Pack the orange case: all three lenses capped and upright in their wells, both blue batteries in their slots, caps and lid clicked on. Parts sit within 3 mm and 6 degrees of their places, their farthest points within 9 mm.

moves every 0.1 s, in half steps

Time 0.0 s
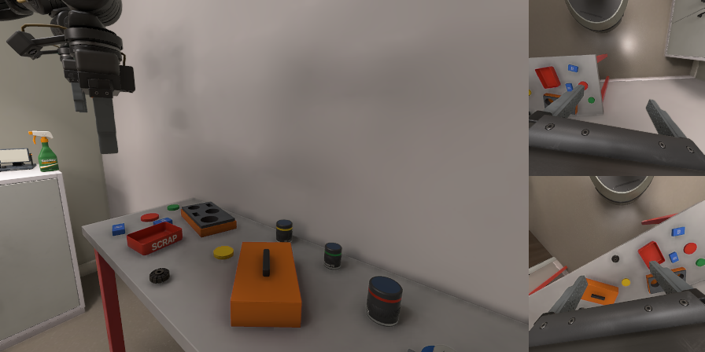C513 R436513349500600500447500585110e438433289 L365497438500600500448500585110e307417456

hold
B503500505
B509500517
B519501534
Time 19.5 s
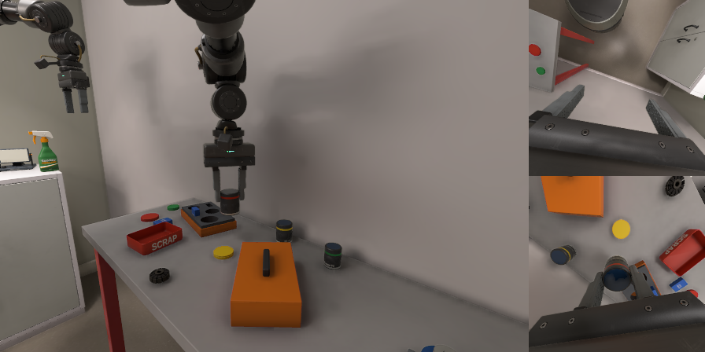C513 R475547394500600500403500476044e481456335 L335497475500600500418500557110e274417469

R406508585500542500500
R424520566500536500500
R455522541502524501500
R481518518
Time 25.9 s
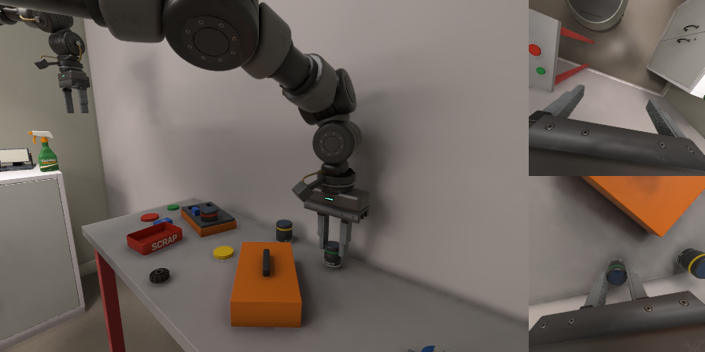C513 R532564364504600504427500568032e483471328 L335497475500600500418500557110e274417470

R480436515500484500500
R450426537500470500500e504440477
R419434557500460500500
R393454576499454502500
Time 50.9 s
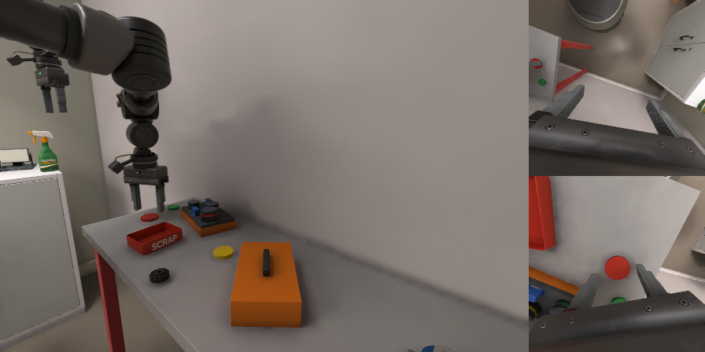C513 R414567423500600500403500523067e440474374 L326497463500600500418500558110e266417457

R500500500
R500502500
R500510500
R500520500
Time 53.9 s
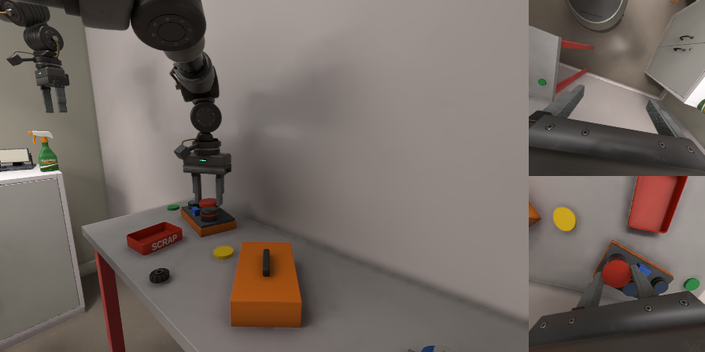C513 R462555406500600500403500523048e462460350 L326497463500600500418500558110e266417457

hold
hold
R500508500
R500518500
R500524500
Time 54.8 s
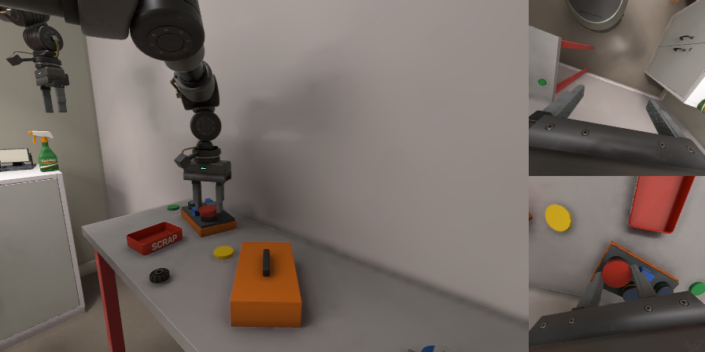C513 R461560406500600500403500523048e461464351 L326497463500600500418500558110e266417457

R501540498
R501542498498500499500
R501538498
R501514498
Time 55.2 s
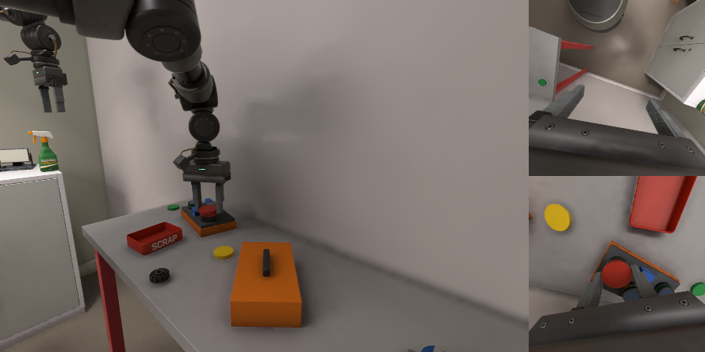C513 R462560406502600500403501523049e461465351 L325497462500600500418500558110e266417457

R501492498
R501486498
hold
hold
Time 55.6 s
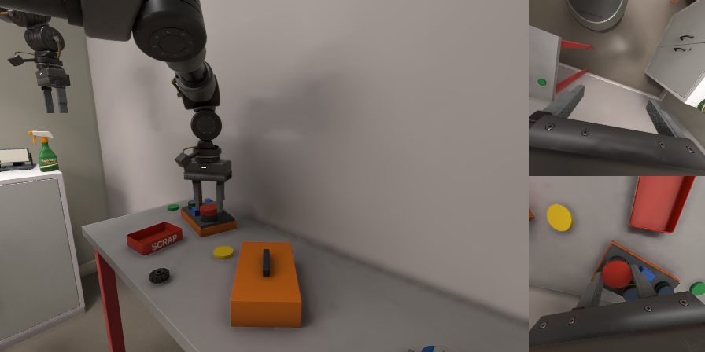C513 R462559406500600499403500523048e461464351 L326497463499600500418500558110e266417457

hold
hold
hold
R500506500
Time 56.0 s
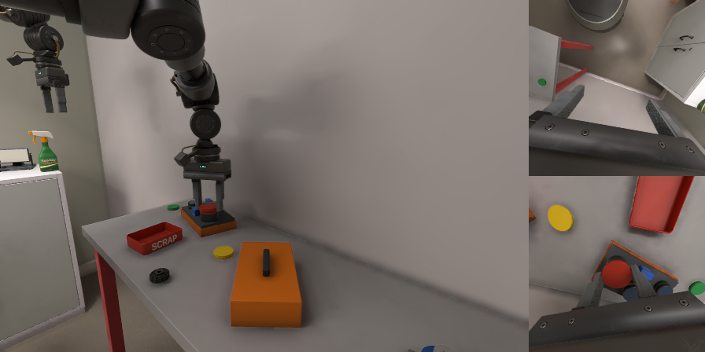C513 R462559406500600500403501523048e461463351 L326497463500600500418500557110e266417457

R498510499500500500510
R498508499500500500509
hold
hold
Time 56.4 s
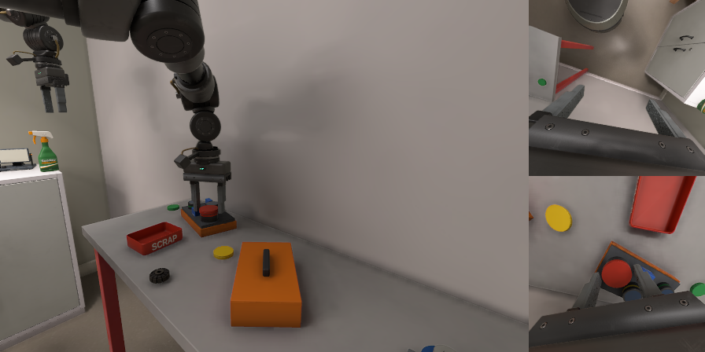C513 R462560406500600500403501523057e461464351 L326497463500600500418500558110e266417457

R500500500500500500504
R500496500
R501488498
R502474492500498500500
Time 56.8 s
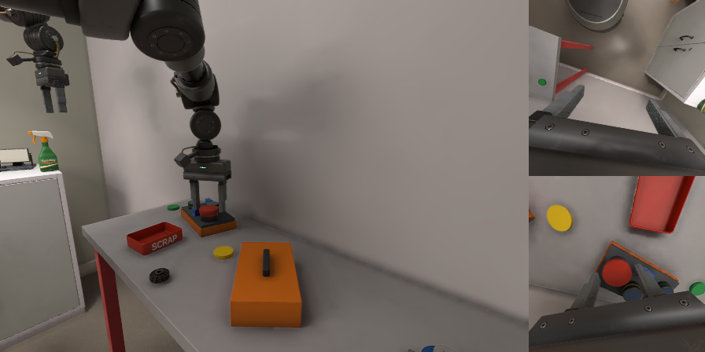C513 R462559406500600500403501523061e461464351 L326497463500600500418500558110e266417457

R508466477500494500500
R527476440500486500500e530472443
R545498402500478500500
R557524376500474500500
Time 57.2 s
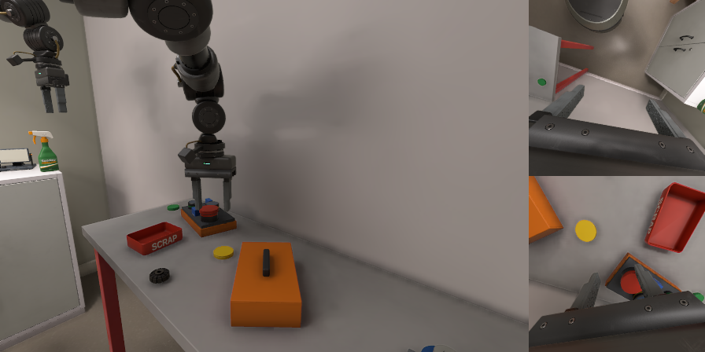C513 R467556392501600500401501512061e467459341 L326497463500600500418500557110e266417457

R554538377501474503500
R542548403499476502500
R528548434500482500500
R513538466500490500500
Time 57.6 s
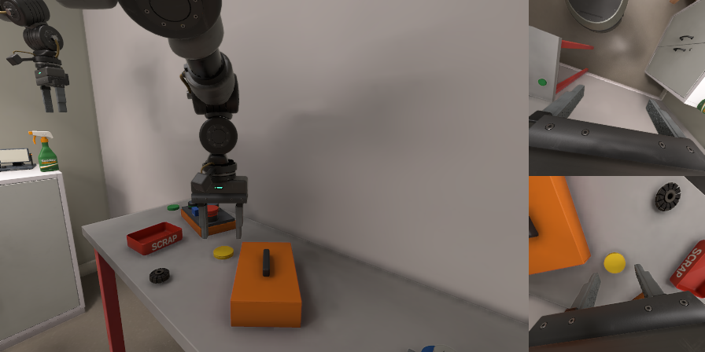C513 R475565375500600500400500498061e473463323 L326497463500600500418500558110e266417457

R506524487500496500500
hold
hold
hold
R500510500
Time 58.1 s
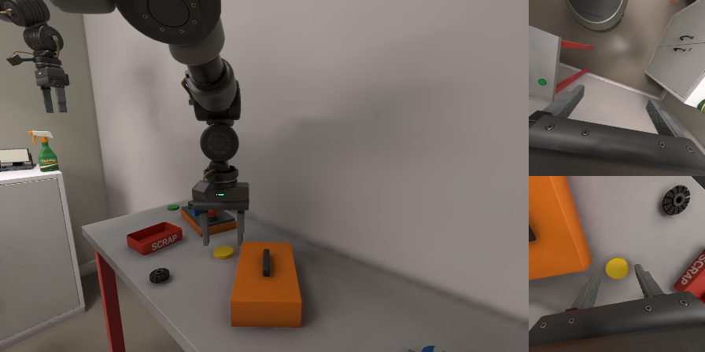C513 R476567374500600500400500497061e473465322 L326497463500600500418500557110e266417457

R500520500e499506511
R500528500
R499524502
R499518502
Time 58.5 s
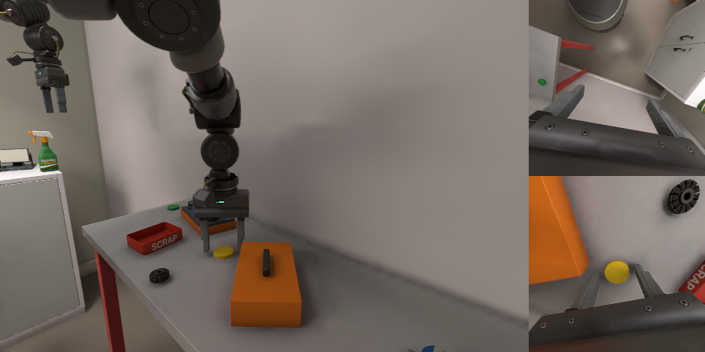C513 R476571374500600500400500497061e473467324 L326497463500600500418500558110e266417457

R500512500500500500476
hold
hold
hold
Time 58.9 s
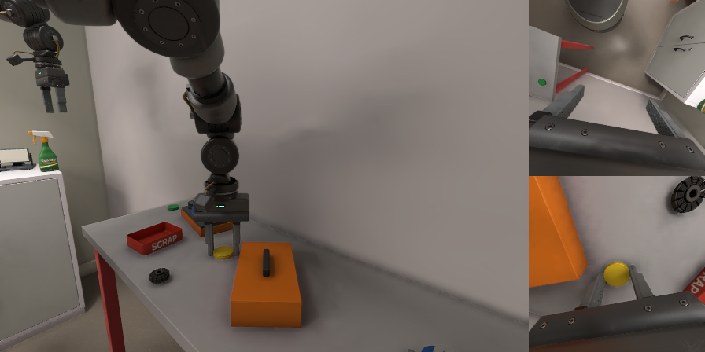C513 R476573374500600500400500497043e473468324 L326497463500600500418500558110e266417457

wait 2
R500498500500500500493
R500492500500500500504
R499482502
R497460507500504500500
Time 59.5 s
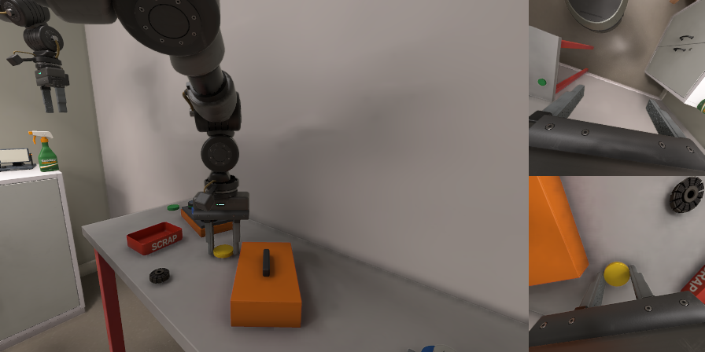C513 R476571374500600500400500497042e473467324 L326497463500600500418500558110e266417457

R493436519500506500500
R483420552500512500500
R471420583500516500500
R460438616500518500500e466466599
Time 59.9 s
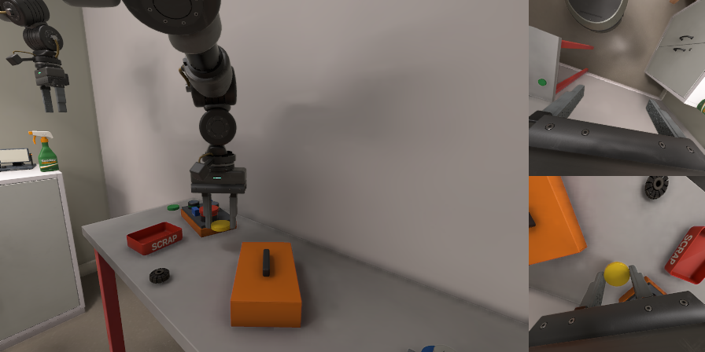C513 R473558383500600500400500504042e471461329 L326497463500600500418500558110e266417457

R458460630500518500500
R455478636500518500500
R455490631500518500500
R461504614501516498500
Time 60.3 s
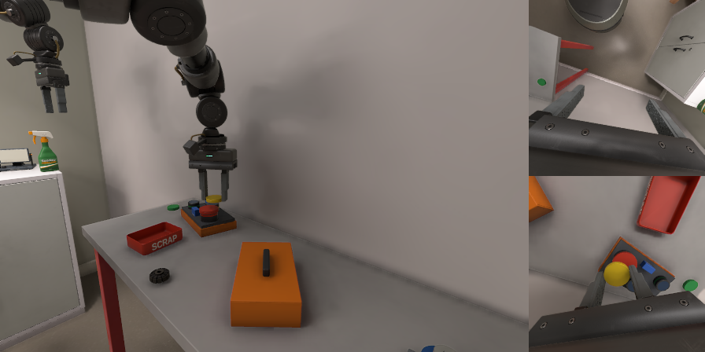C513 R464552408500600500401500516042e460459352 L326497463500600500418500557110e266417458

R470518590501514498500
R484524550
R495520520500504500500
R499512502
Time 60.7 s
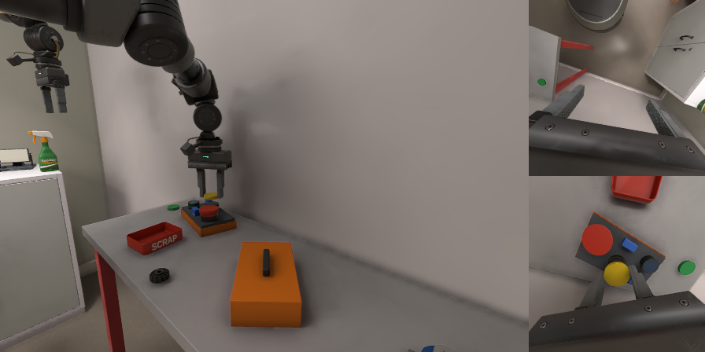C513 R460556421500600500403500523042e451464365 L326497463500600500418500558110e266417458

hold
R501500498
hold
hold
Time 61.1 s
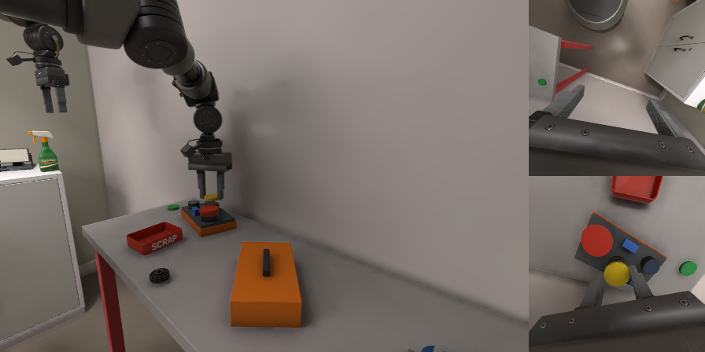C513 R460556421500600500403500523042e451464365 L326497463500600500418500558110e266417458

R500508500 Le500506496
R503516499
R501522498
R502520501503500499500
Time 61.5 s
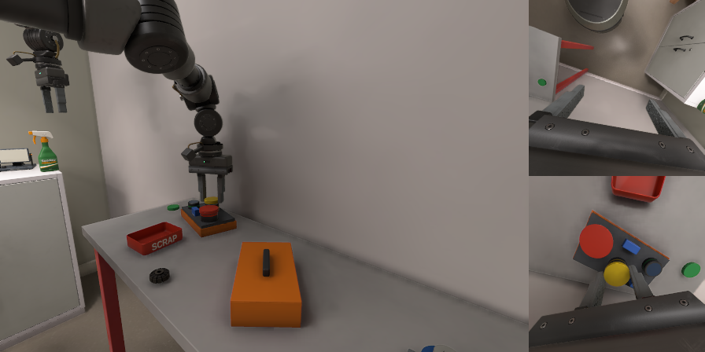C513 R461559421500600500403500523042e451466365 L326497463500600500418500558110e266417457

R500526500
R500530500
R500532500
R500540500
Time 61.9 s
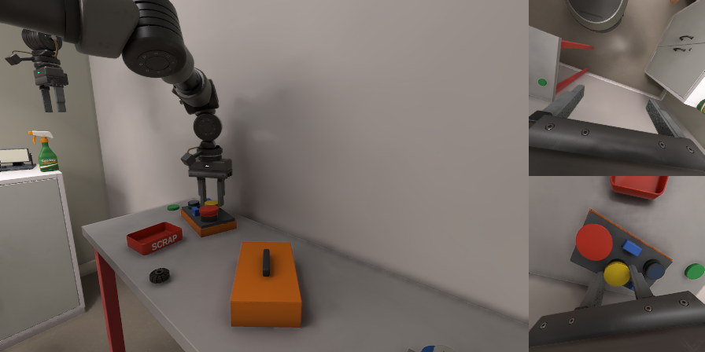C513 R460561421501600501403500523042e451468365 L325497462500600500418500558110e266417457

R501542498
R501538498
R501516498
R501492498
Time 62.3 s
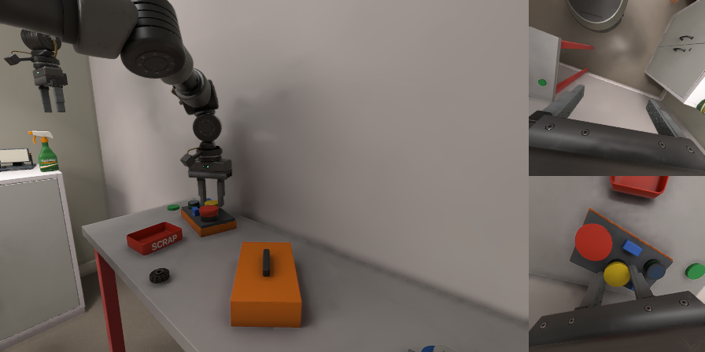C513 R460561421501600502403501523042e451469364 L325497462500600500418500558110e266417457

R501488498
hold
hold
R498494499
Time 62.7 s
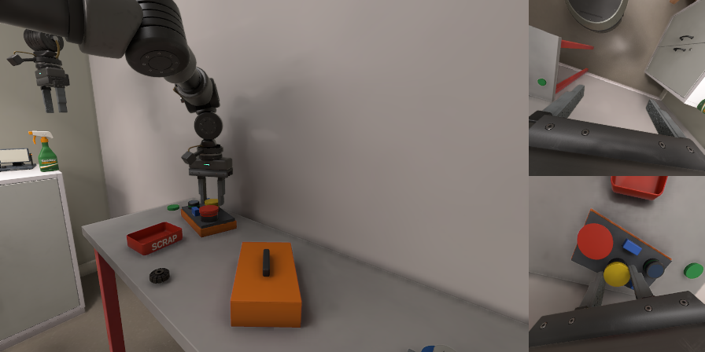C513 R461560421500600501403500523042e451468364 L326497463500600500418500557110e266417457

hold
hold
R500504500
R498508499500500500510
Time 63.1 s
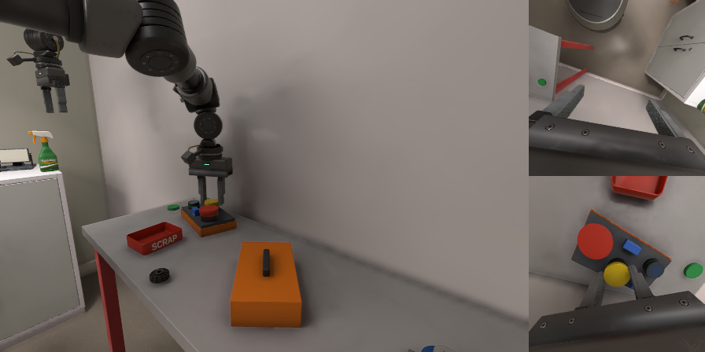C513 R461560421500600501403500523042e451468364 L326497463500600500418500558110e266417457

R498508499500500500509
hold
hold
R500498500500500500504
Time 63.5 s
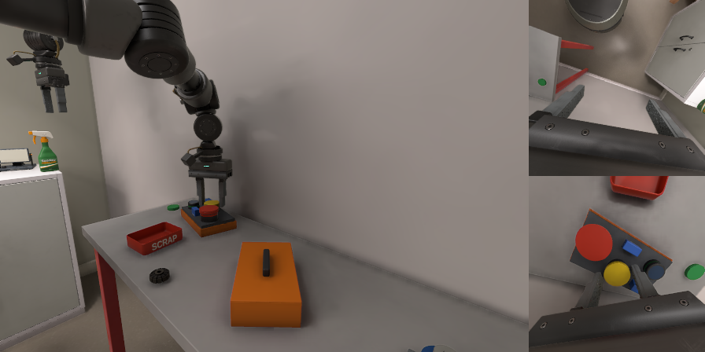C513 R460561421500600501403500523051e451468364 L326497463500600500418500558110e266417457

R500492500
R497482501
R479472512
R454466528
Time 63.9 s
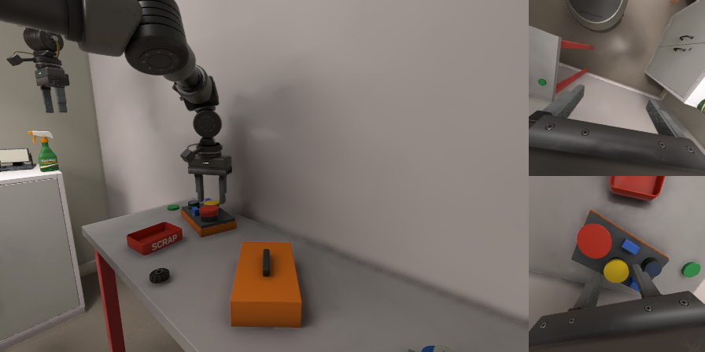C513 R459558421500600501403500523055e451467364 L326497463500600500418500558110e266417457

R419480551
R396500569e431504565
R384520576e410518576
R384530576e397526576
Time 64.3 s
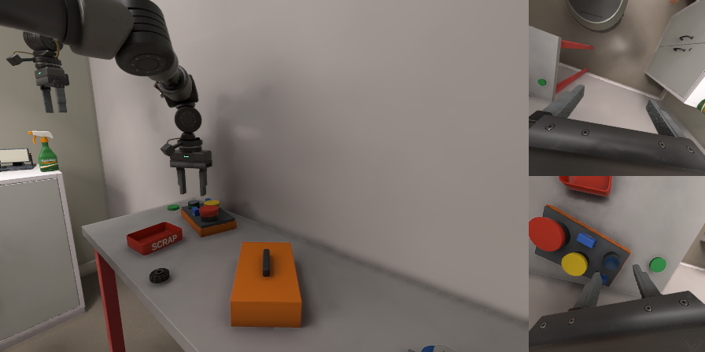C513 R441557433500600501403500523055e439467376 L326497463500600500418500557110e266417457

R394538568e394536568
R411544556
R447540535
R477528516
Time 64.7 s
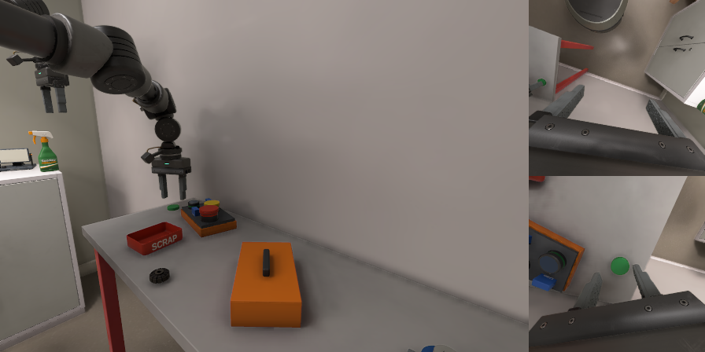C513 R424565445500600500403500523055e420474387 L326497463500600500418500558110e266417457

hold
R503506499
hold
hold
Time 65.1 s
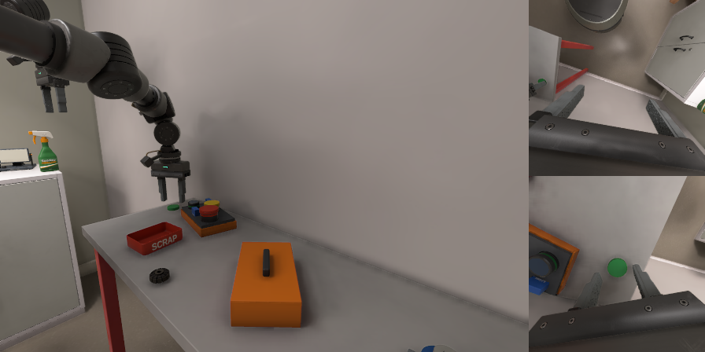C513 R424567445500600501403500523055e419476387 L326497463500600500418500558110e266417457

hold
R498510499
R498520499
R498526499497500501500
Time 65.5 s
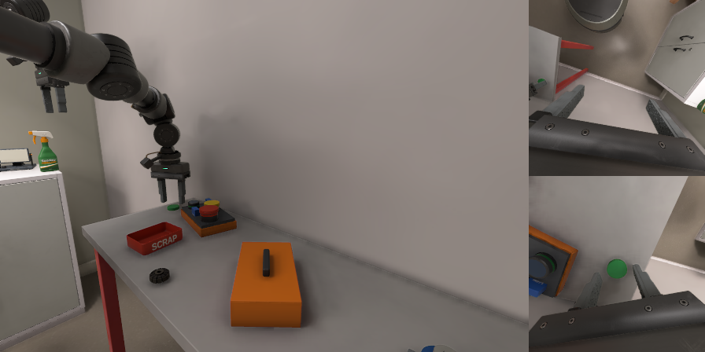C513 R423569445500600501403500523055e418477387 L326497463500600500418500558110e266417457

R499524502
R499518502
R500512500500500500477
R501506498
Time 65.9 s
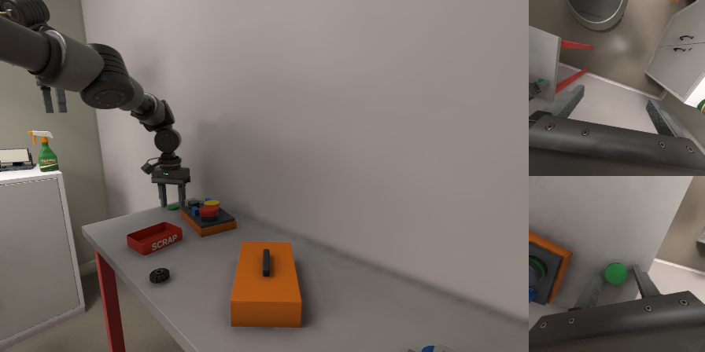C513 R423572445500600499403500523055e413481388 L326497463500600500418500557110e266417457

R501502498
hold
hold
hold
R500498500500500500493
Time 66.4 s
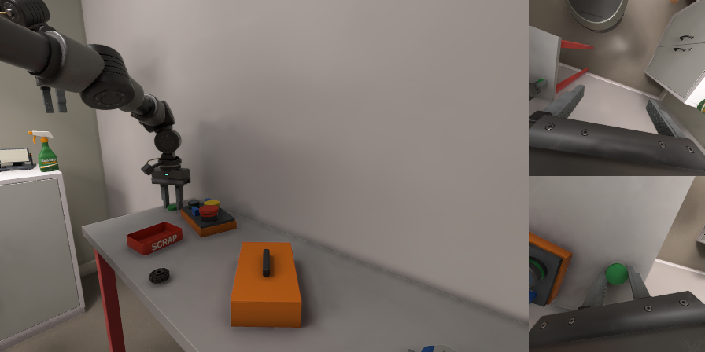C513 R423573445500600499403500523037e413481388 L326497463500600500418500558110e266417457

R500492500500500500504
R503478499
R510450492
R525426479
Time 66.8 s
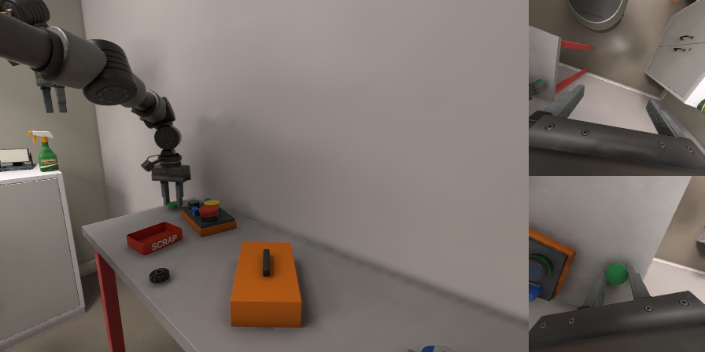C513 R424569445500600499403500523037e417478388 L326497463500600500418500558110e266417457

R556420455
R583434435e615438436
R596456425
R588478428
